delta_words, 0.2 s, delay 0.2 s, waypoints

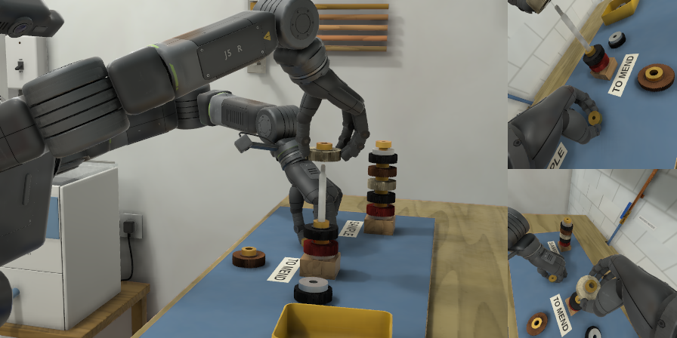R 109 151 1024, -11 96 25, 92 0 39, 47, tips 16 16 124, 21 78 125, 4 77 125, -12 71 121, -28 73 109. L 104 336 1157, 0 100 0, -62 0 79, 21, tips 14 -28 124, 23 -64 125, 6 -64 125, -10 -43 56, -22 -42 51. Camera 1233, 0 18 98, 100 -1 0

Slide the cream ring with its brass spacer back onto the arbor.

R down 17 near 2 tipaway 0 close 14t501515498i500491499m500495499r500500500l500500500 L down 1 tipaway 0 close 15t503485496i499511497m501504499r500500500l501501500
